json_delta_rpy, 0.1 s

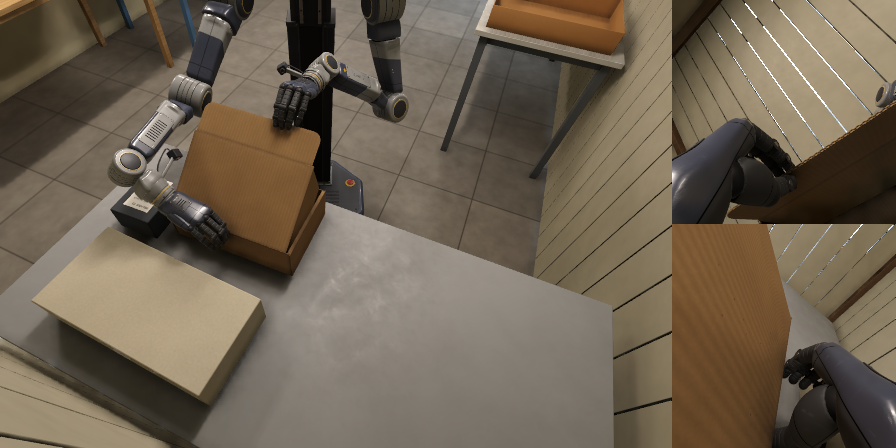R 668 -218 872, 11 24 -97, 39 88 26, 60, tips 15 9 124, 21 85 125, 4 85 125, -12 84 121, -27 87 110. L 468 -53 1056, 78 -32 -53, -50 20 -85, 0, tips 15 -40 125, 21 -53 125, 4 -53 125, -12 -53 122, -27 -50 109. Base. Camera 1189 62 1642, -59 3 -81, 0 100 4

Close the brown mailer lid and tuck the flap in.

{"left": {"position": {"x": -0.8, "y": -0.2, "z": -2.7}, "rotation": {"roll": -0.3, "pitch": -0.8, "yaw": 0.0}}}
